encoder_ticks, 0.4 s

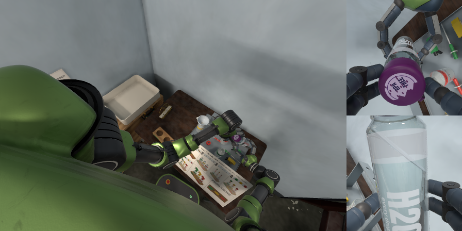R joints 26 1 71 65 -81 -53, 569 -220 233, 85 53 1, 37 -61 70, 49, tips 0 -33 145, 12 32 146, -12 32 146. L joints -35 17 91 6 -105 -16, 532 -149 310, 39 -59 -71, -48 53 -70, 43, tips 0 29 144, 12 -31 146, -12 -31 146. Torso joints 803. Base. Camera 94 32 1043, 45 26 -86, 50 -87 0
2347,2062,2855,2793,1123,1445,49,0,-33,145,12,32,146,-12,32,146,1655,2241,3088,2117,852,1870,43,0,29,144,12,-31,146,-12,-31,146,803,0,0,2048

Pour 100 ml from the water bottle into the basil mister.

2347,2060,2858,2793,1123,1444,34,0,-6,137,12,10,140,-12,9,140,1742,2232,3047,2561,917,2419,28,0,2,135,12,-8,139,-12,-8,140,803,0,0,2048
